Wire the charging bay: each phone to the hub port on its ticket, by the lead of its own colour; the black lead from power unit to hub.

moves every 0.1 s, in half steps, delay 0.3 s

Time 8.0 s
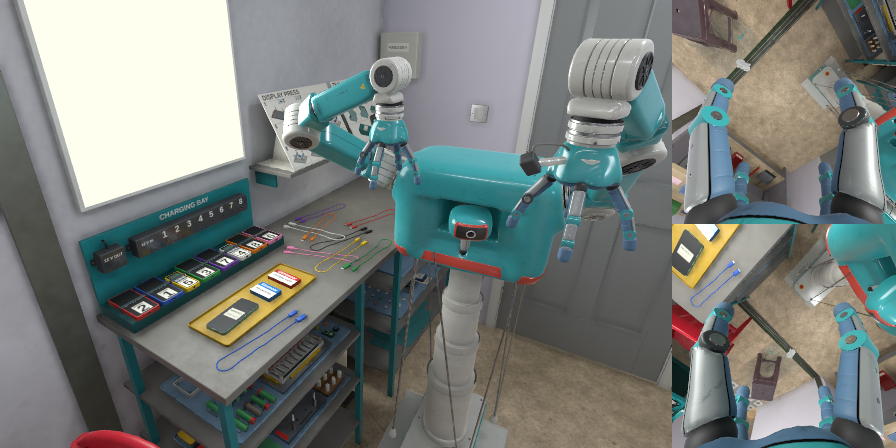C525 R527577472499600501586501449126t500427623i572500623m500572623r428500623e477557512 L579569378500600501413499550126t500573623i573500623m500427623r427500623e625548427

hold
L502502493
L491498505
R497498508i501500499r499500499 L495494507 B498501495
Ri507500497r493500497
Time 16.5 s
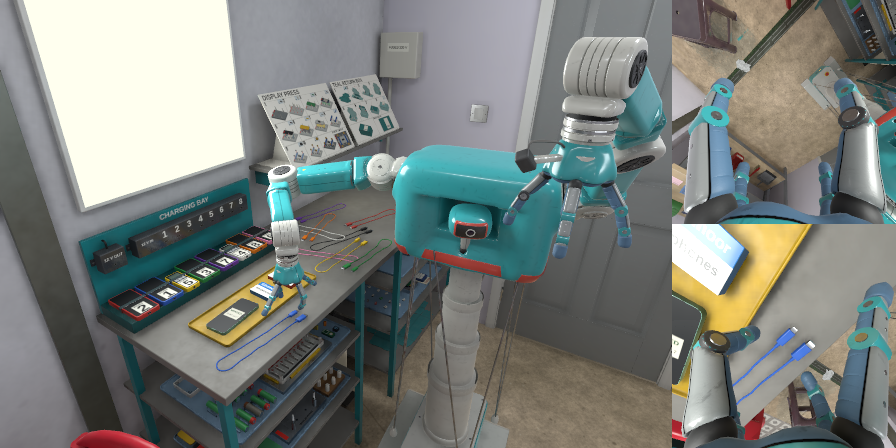C525 R465675490500600500575500434069t500457623i595500610m500540623r405500610e457611561 L581568381500600500413500550126t500573623i573500623m500427623r427500623e626547427

hold
hold
hold
R494508511508510509500
R487518522514518517500
R487524525517518517500
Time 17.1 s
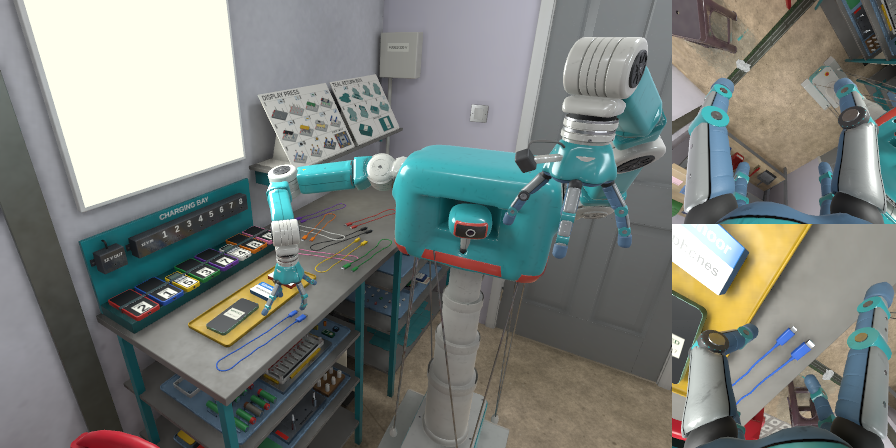C525 R465675490500600500575500434076t500455623i595500610m500544623r405500610e457611561 L581568381500600500413500550126t500573623i573500623m500427623r427500623e626547427

R488526523516516515500
R492522515509510511500
R498516507504504505500
hold
hold
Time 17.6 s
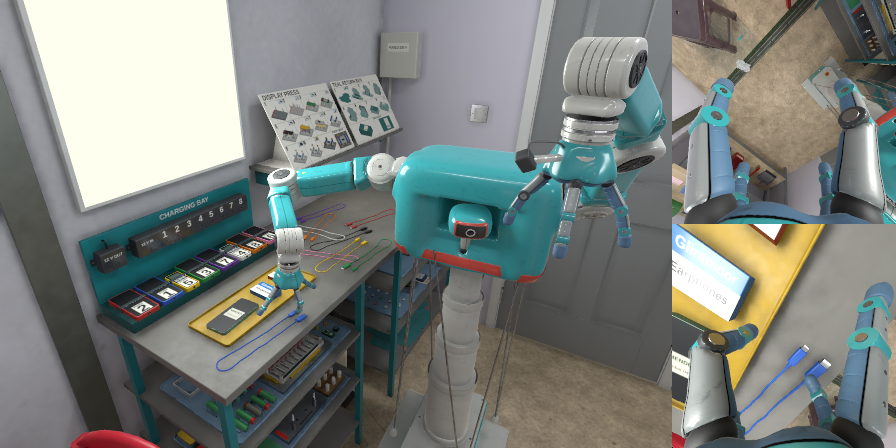C525 R462680495489599512565517426076t500455623i595500610m500545623r405500610e457614558 L581568381500600500413500550126t500573623i573500623m500427623r427500623e626547427

hold
hold
R501498502
hold
R501500502
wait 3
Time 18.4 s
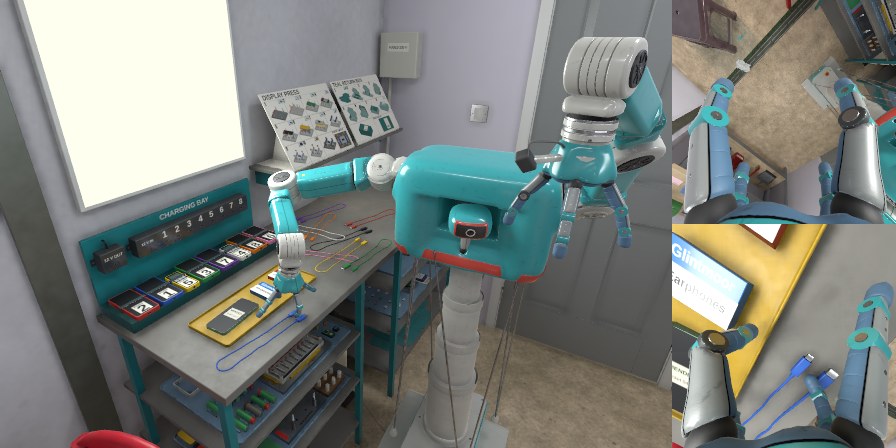C525 R462683496487598514563519425076t500455623i595500610m500545623r405500610e457615558 L581568381500600500413500550126t500573623i573500623m500427623r427500623e626547427

hold
R500500500
hold
R500500503
R500500503
hold
R501498502
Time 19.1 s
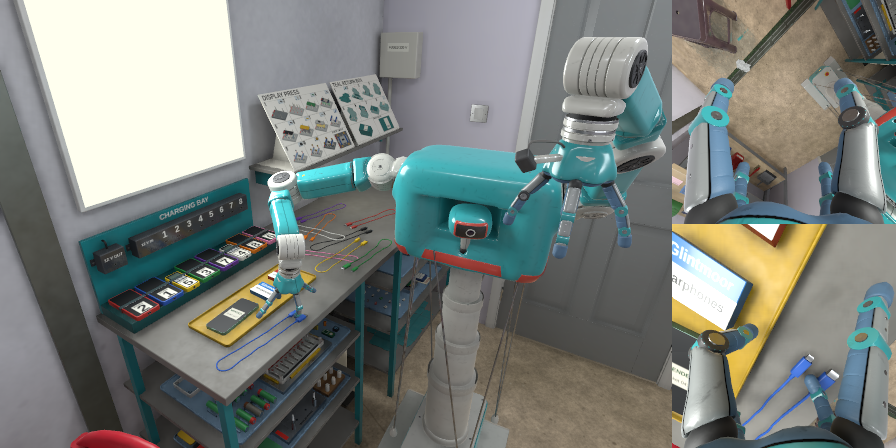C525 R462683495487598514563519425076t500455623i595500610m500545623r405500610e458616558 L581568381500600500413500550126t500573623i573500623m500427623r427500623e626547427

hold
hold
hold
R501500502
R501502502
Rm500501501
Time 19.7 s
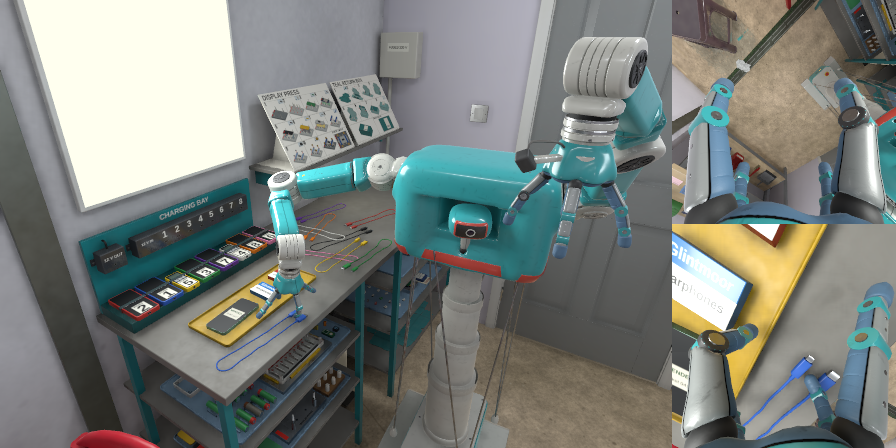C525 R462684496487598514563519425076t500455623i595500610m500544623r405500610e458616558 L581568381500600500413500550126t500573623i573500623m500427623r427500623e626547427

hold
hold
R506500498
R510500494m500502501
R515500490503498500500
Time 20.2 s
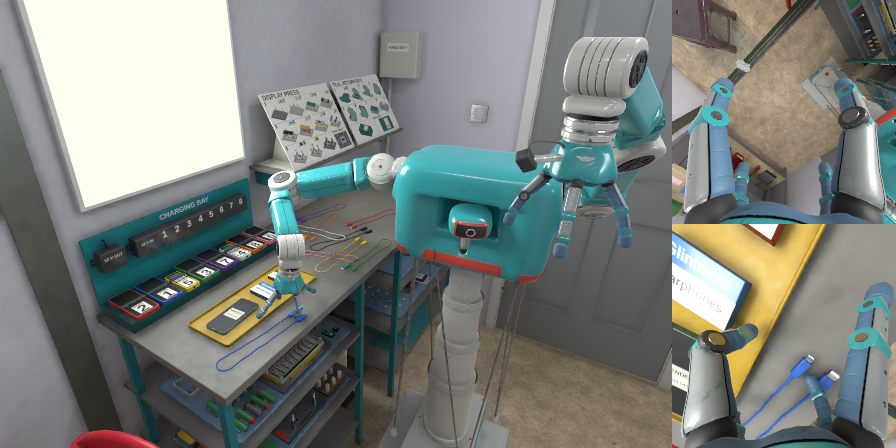C525 R462684495488598514563519425075t500455623i595500610m500544623r405500610e458616558 L581568381500600500413500550126t500573623i573500623m500427623r427500623e626547427

R515500490m500505500
R510500494m500506500
Rm500507500
hold
Rm500507500
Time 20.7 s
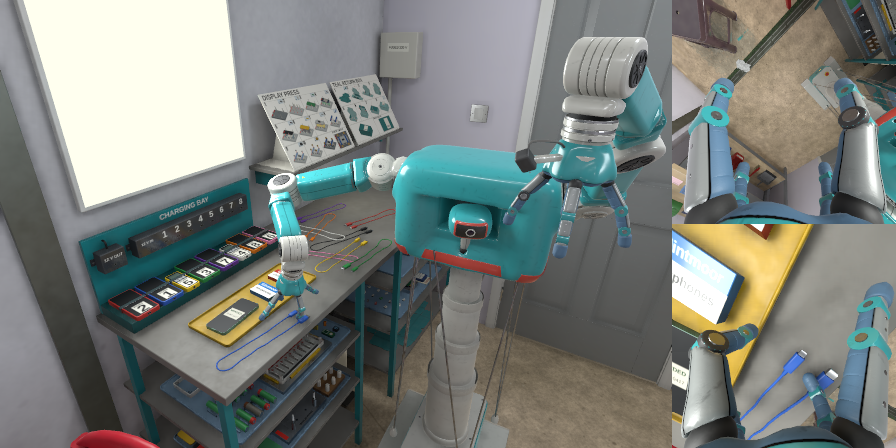C525 R464684494487598515564519425072t500455623i595500610m500541623r405500610e458617555 L581568381500600500413500550126t500573623i573500623m500427623r427500623e626547427

hold
hold
Rm500506500
Rt500504498i501500499m500498498
R502500499497500497500t500509493m500489490
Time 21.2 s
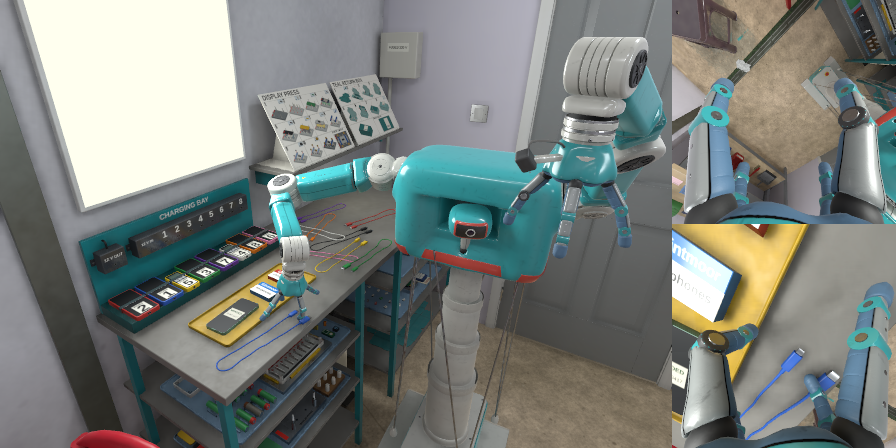C525 R464684493487598515564519425075t500455623i595500610m500544623r405500610e458617555 L581568381500600500413500550126t500573623i573500623m500427623r427500623e626547427

R502498496495500494500t500512490m500486489
R500494494495502491500t500512491i502500498m500487491
R500492494495502491500t500509494m500488496
R500494494492500491500m500489499
R502498496491500492500t500503499m500494499
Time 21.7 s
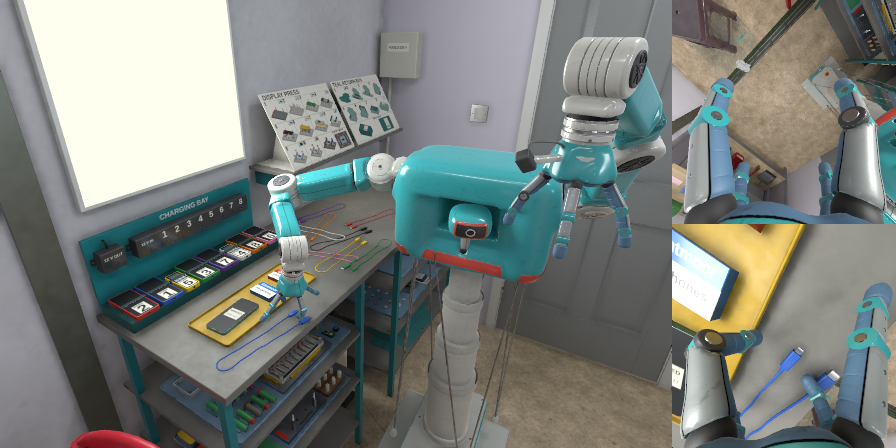C525 R465684493490599513564516425057t500464617i594500610m500534615r405500610e458617556 L581568380500600500413500550126t500573623i573500623m500427623r427500623e626547427

R502498499492500494500t500503500m500494500
R503500500495500494500t500506500
R503500500495500494500t500505500m500499500
R503500500493500495500t500507497i501500499m500492495r500500499
R501502502495500497500t500502500i502500498m500499500r499500499
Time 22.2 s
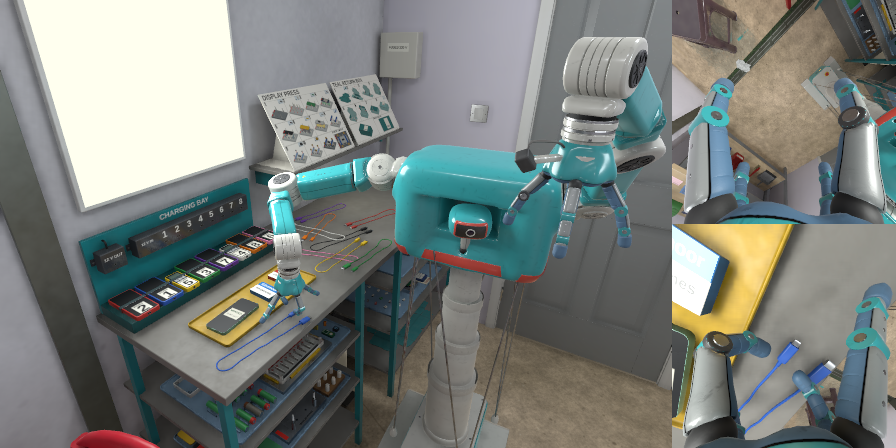C525 R465683491498600507565507424034t500474611i594500610m500522611r405500610e458617558 L581568381500600500413500550126t500573623i573500623m500427623r427500623e626547427

R501504502t500502498i502500499m500493497r499500499
R502502499t500507496i499500500m500488493r501500500
R502504499t500500501i502500498m500503501r497500497
R503504500r497500497
R503506500m500509505r498500498
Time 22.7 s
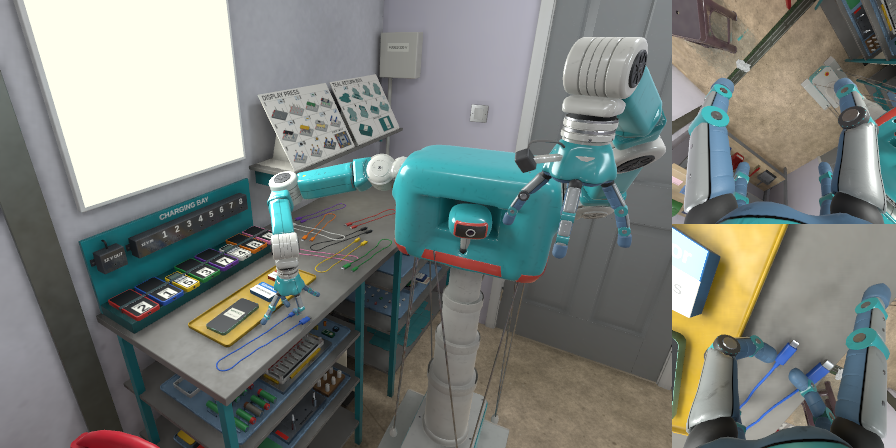C525 R465685491502600503565501424022t500481610i594500611m500516610r407500611e458617560 L581568381500600500413500550126t500573623i573500623m500427623r427500623e626547427

R503510500r498500498
R501514502
R501512502
R501510502r496500496
hold
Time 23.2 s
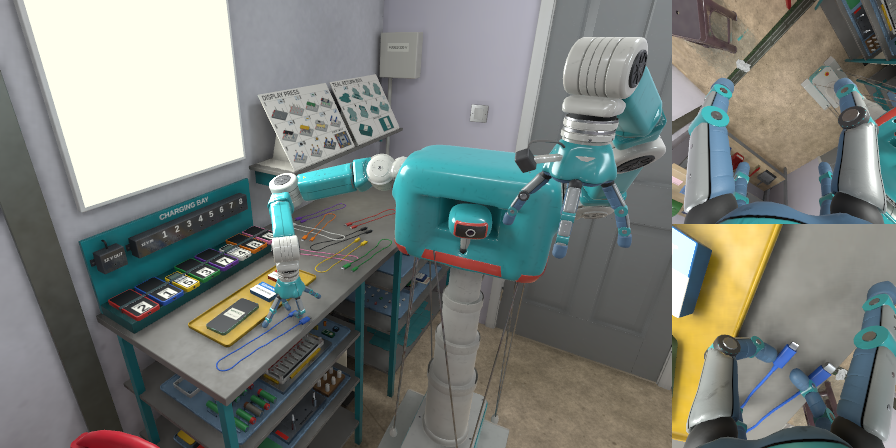C525 R466687490502600503565501424024t500481611i596500609m500518611r409500613e458618559 L581568381500600500413500550126t500573623i573500623m500427623r427500623e626547427

R500506503r496500496
Rr496500496
Rr496500496
Rt500504500m500496500
R500500503t500505500r497500498
